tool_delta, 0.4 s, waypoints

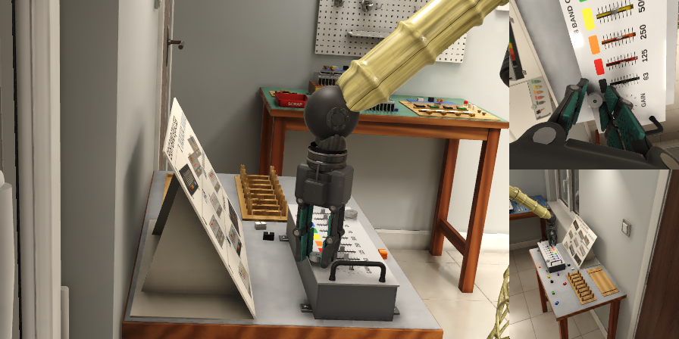R 135 439 1076, 0 100 0, 90 0 -44, 31. Camera 517, 2 28 96, 100 -7 0

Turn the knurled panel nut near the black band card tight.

R500500499500500399500
